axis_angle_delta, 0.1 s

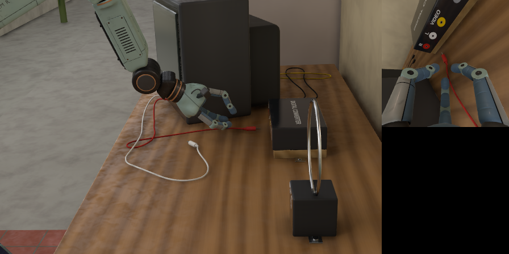R 600 304 47, 80 21 -56, -54 -14 -83, 28, tips 0 -22 147, 19 11 147, -20 11 147. Base. Camera 649 -1134 569, -10 93 -35, 99 8 -6

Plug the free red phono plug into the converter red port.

position: 3.0 1.0 -0.5; rotation: 0.00 0.00 -1.00 2.0; gripper: 2.8; thumb: 0.0 0.0 0.0; index: 0.0 0.0 0.0; middle: 0.0 0.0 0.0
base: 0.0 0.0 0.0
